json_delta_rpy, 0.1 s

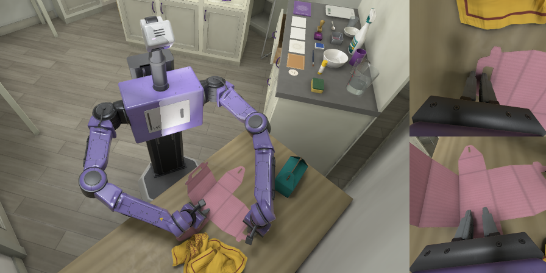R 496 25 840, -32 64 -70, 89 45 0, 24. L 654 181 832, 1 -2 -100, -89 -45 0, 13. Base. Camera 867 -153 1916, -55 24 -80, 37 93 3

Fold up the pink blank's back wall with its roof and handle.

{"left": {"position": {"x": -0.4, "y": 0.3, "z": 3.6}, "rotation": {"roll": -2.4, "pitch": -2.6, "yaw": -0.1}, "grip": 0.10}}
